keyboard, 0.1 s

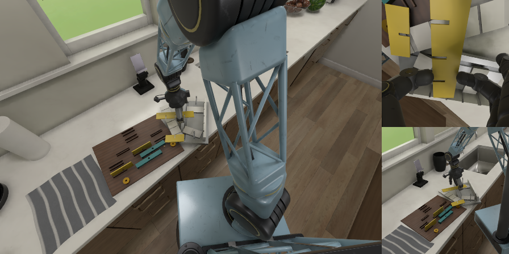R -51 659 521, 14 99 -2, -9 3 100, 36, tips 0 -31 158, 30 95 176, 0 28 160, -30 95 176. Camera 1677, 0 83 55, 100 0 0

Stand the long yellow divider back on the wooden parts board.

> d3 r8 w1 q2 x15
